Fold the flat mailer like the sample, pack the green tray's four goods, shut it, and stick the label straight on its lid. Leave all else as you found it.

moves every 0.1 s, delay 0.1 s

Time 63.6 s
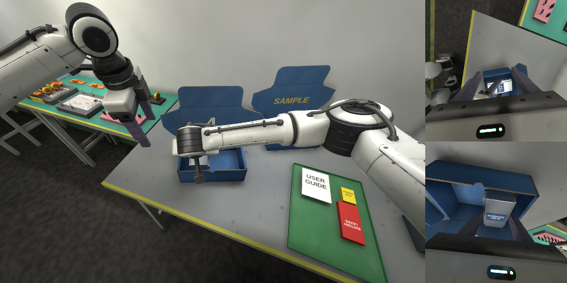C547 R489621352499582557400500497072e563547307 L453582342500598518493482598090e394540291 E500547

R500532499e495515497
R500521499
R500509500
hold
hold
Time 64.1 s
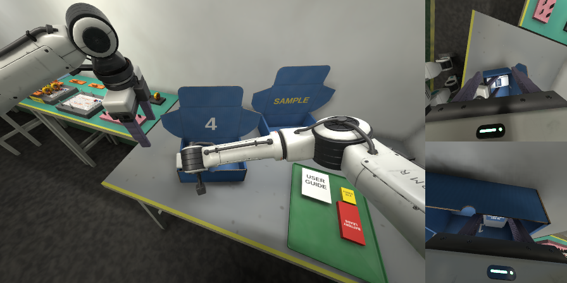C547 R489634352498582557400500497072e561555306 L453582342500598518493482598090e394540291 E500547

R500500500500500500514
hold
hold
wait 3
R500496499
R500474496
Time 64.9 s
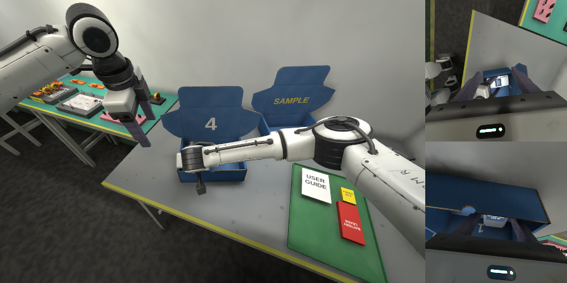C547 R489634352498582557400500497086e561555306 L453582342500598518493482598090e394540291 E500547

R501450492e510474505
R506439488500497499500e517466505
R513443486500492498500e523463503
R527458483499483495500
R540475479498474493500
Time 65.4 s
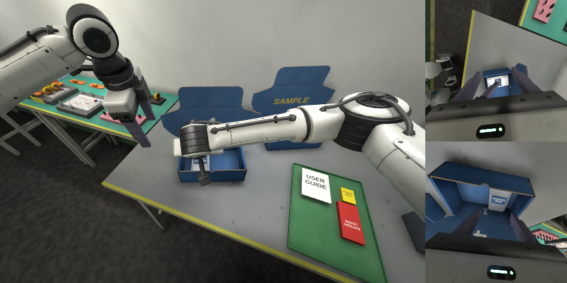C547 R491610347496582557400501491086e568541308 L453582342500598518493482598090e394540291 E500547

R548490478498469493500
R550500477498468492500
R550504477498468491500e566488465
R550504477498468491500e562487458
R550504477498468492500
